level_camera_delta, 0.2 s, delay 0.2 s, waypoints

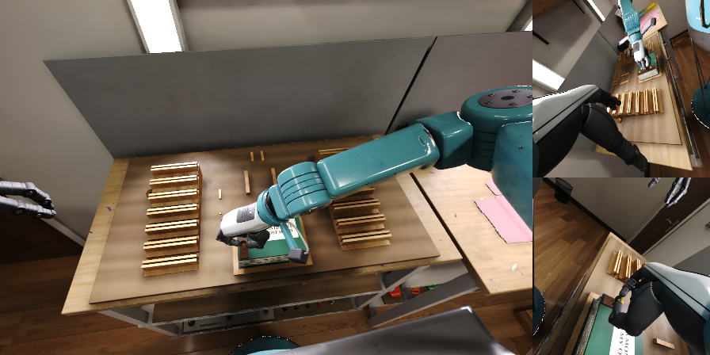R -49 498 207, 0 100 -2, -99 0 13, 5, tips 18 32 107, 19 60 108, 6 45 64. L -385 327 153, 0 100 0, -75 0 -66, 96, tips 15 12 123, 21 -106 124, 4 -106 125. Base. Head -12 52. Camera 1382, 0 79 62, 100 0 0

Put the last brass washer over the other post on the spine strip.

R500508498499501500495t500503498i501497498m500499501 L500500500 B500500500 E499500
